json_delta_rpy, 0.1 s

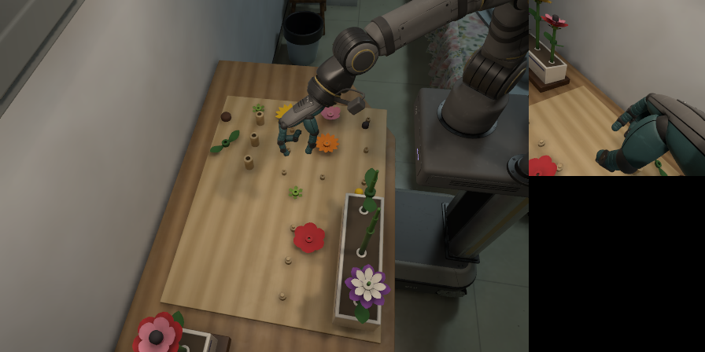R 473 297 267, -7 32 -94, 97 23 1, 19, tips 12 17 104, 13 61 105, 6 36 62. Base. Camera 415 735 878, 16 -51 -85, -98 -18 -7

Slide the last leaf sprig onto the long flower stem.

{"arm": {"position": {"x": 20.0, "y": -9.1, "z": -11.2}, "rotation": {"roll": 0.2, "pitch": 0.0, "yaw": -2.4}}}
